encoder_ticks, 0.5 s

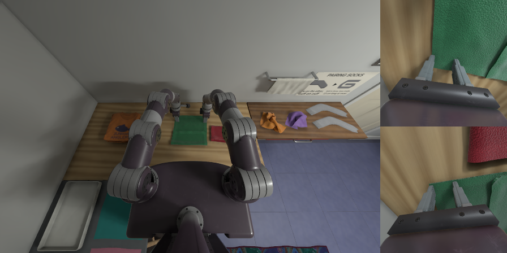R joints -8 73 18 51 0 38 -79, 564 -117 817, 0 0 -100, -100 5 0, 44. L joints -10 82 2 56 0 40 97, 573 100 816, 0 0 -100, -100 5 0, 44. Torso joints 796. Base. Head 0 60. Camera 10 1 1658, 50 0 -87, 0 -100 0
1955,2879,2251,2623,2045,2484,1154,44,1936,2981,2071,2686,2051,2503,3151,44,796,0,0,2048,2048,2732

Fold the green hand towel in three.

1958,2886,2251,2619,2054,2480,1145,38,1935,2997,2065,2668,2045,2517,3157,38,795,0,0,2048,2048,2732
